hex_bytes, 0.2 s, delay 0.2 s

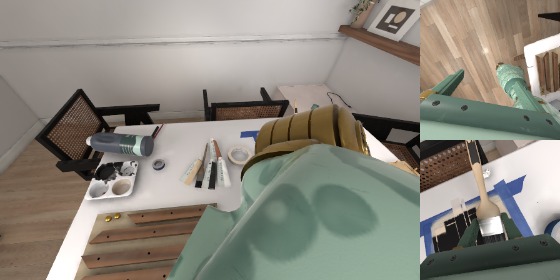R 420 565 604, 6 82 57, 100 0 -10, 50. L -482 181 -313, 0 100 0, 47 0 88, 110. Base. Head -62 45. Camera 1363, 0 71 70, 100 0 0

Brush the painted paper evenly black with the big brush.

9467B38E77DC7FD841A23800800800800800800000800800800800800
